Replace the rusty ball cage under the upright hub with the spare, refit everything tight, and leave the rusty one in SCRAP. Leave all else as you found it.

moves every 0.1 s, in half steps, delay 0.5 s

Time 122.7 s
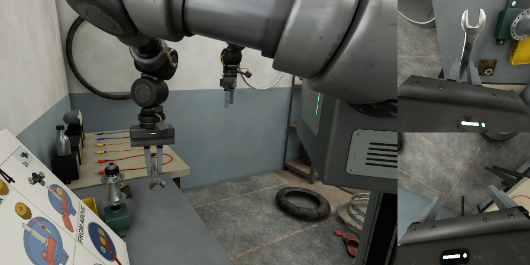C515 R536538509500600500472500404110e595448510 L468562389500600500402500480017e474469332

L499498484
hold
hold
hold
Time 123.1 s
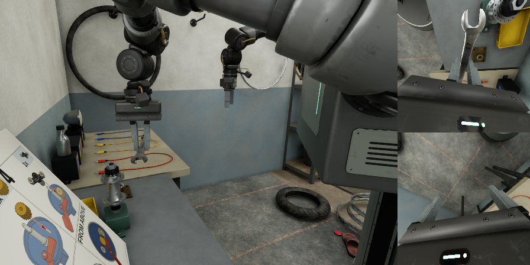C515 R536538509500600500472500404110e595448510 L461550388500600500401500487017e476462329

L500500500500502500500
L500500500502514500500
L500500500502526500500
L500498500500532502500
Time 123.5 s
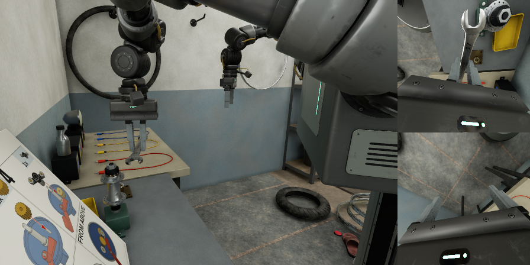C515 R536538509500600500472500404110e595448510 L461550385500600500401500487017e476462327

L500498502500534502500
L500500500500534500500
L500500498500532500500
L500498496500532500500
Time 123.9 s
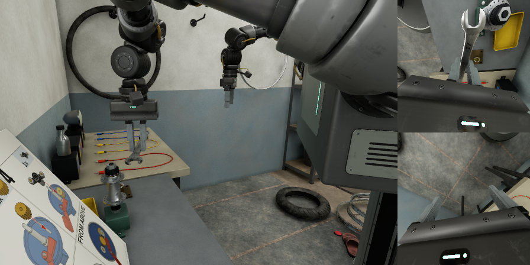C515 R536538509500600500472500404110e595448510 L461550385500600500400500494017e476461327

L500498492500530500500
L498498490500520500500
L499498488
L499500488e500494490
